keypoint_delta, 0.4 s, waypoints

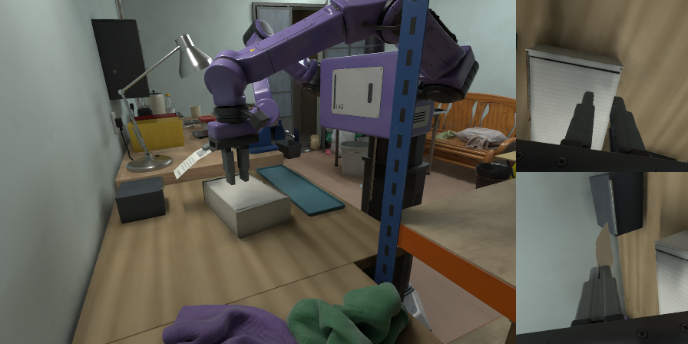R -147 180 720, -80 35 -49, 33 93 14, 0. L -58 206 561, 0 100 0, -87 0 -49, 22. Base. Camera 340, -2 33 94, 100 6 0

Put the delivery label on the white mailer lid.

R609509461520513480517504481 L500500500
